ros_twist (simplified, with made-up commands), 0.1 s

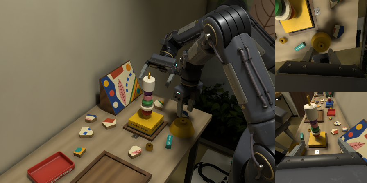R 571 -125 954, -2 87 -50, 100 2 0, 110. L 405 -76 896, 1 0 -100, -35 -94 0, 50. Base. Camera 132 832 1566, 40 -74 -54, -87 -49 4

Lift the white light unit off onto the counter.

right_twist: {linear: {x: -0.063, y: 0.142, z: -0.119}, angular: {x: -0.15, y: -0.01, z: -0.06}}
right_gripper: {position: 0.110}
left_twist: {linear: {x: 0.003, y: 0.003, z: 0.225}, angular: {x: -0.01, y: -0.02, z: 0.02}}
left_gripper: {position: 0.054}
cmd_vel: {linear: {x: 0.000, y: 0.000}, angular: {z: 0.00}}
